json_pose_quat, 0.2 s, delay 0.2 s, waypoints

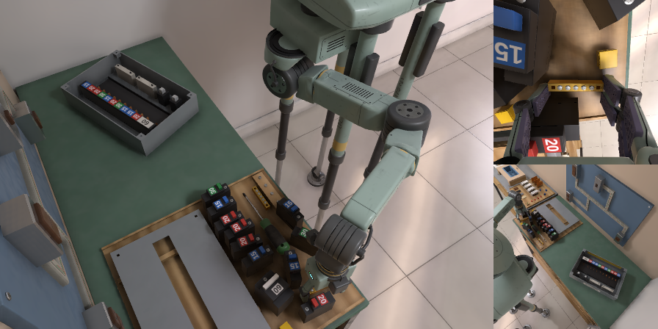R 487 497 33, 0 0 -100, -98 18 0, 73. Base. Camera 792 680 923, -32 -51 -80, -84 54 -1
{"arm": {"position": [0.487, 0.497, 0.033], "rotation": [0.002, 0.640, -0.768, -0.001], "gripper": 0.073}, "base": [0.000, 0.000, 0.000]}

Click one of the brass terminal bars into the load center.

{"arm": {"position": [0.490, 0.483, 0.103], "rotation": [0.002, 0.638, -0.770, -0.001], "gripper": 0.064}, "base": [0.000, -0.001, 0.000]}
